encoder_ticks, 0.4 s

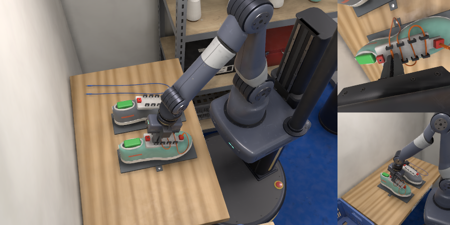R joints 1 19 115 -9 29 113, 434 -23 129, 28 -8 -96, -92 27 -29, 4. Torso joints 540. Base. Camera 706 562 1239, -27 -49 -83, -88 48 0
2058,2268,3357,1942,2383,3332,4,540,0,0,2048

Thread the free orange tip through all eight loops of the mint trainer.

2057,2269,3356,1942,2383,3334,19,540,0,0,2048
